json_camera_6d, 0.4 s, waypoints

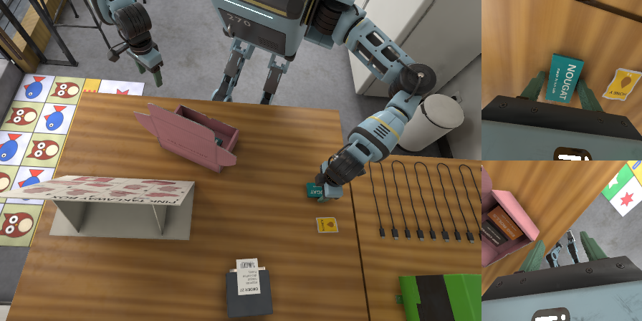R -296 -277 896, -9 41 91, -76 -62 21, 69. L 276 101 942, -7 41 91, -2 91 -41, 63. Base. Camera 889, 8 -41 -91
{"right": {"position": [-0.296, -0.277, 0.896], "rotation": [-0.643, 0.673, -0.364, -0.761, -0.616, 0.205], "gripper": 0.069}, "left": {"position": [0.276, 0.101, 0.942], "rotation": [0.997, 0.046, 0.057, -0.019, 0.912, -0.409], "gripper": 0.063}, "base": [0.000, 0.000, 0.000]}

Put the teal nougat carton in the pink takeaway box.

{"right": {"position": [-0.297, -0.277, 0.896], "rotation": [-0.643, 0.673, -0.364, -0.761, -0.616, 0.205], "gripper": 0.069}, "left": {"position": [0.276, 0.101, 0.942], "rotation": [0.997, 0.047, 0.057, -0.019, 0.913, -0.408], "gripper": 0.057}, "base": [0.000, 0.000, 0.000]}
